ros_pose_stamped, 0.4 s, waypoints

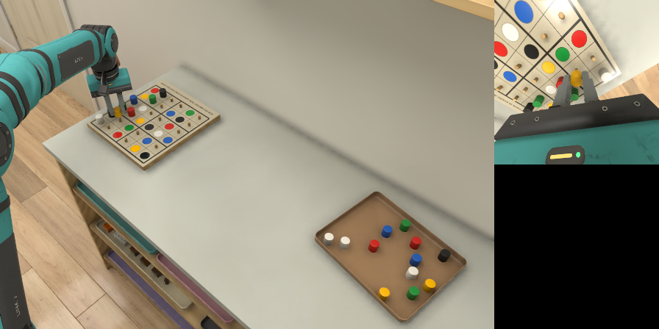R 469 664 68, 0 0 -100, -99 10 0, 20. Camera 364 -394 886, 31 61 -73, 89 -45 0
pose: {position: {x: 0.4686, y: 0.6640, z: 0.0676}, orientation: {x: 0.670, y: -0.743, z: 0.001, w: 0.001}}
gripper: {position: 0.0205}

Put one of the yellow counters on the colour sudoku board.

pose: {position: {x: 0.4691, y: 0.6634, z: 0.0577}, orientation: {x: 0.669, y: -0.743, z: 0.001, w: 0.002}}
gripper: {position: 0.0122}
